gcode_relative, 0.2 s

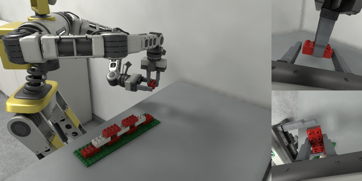R 504 25 137, 0 0 -100, 94 -35 0, 31. L 503 26 125, 94 -35 0, -35 -94 0, 76. Base. Camera 410 -898 570, 1 89 -46, 100 -1 1

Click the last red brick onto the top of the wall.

T1 G91 G1 X-0.7 Y-0.8 Z12.9 A0.0 B0.0 C0.0 S0.3
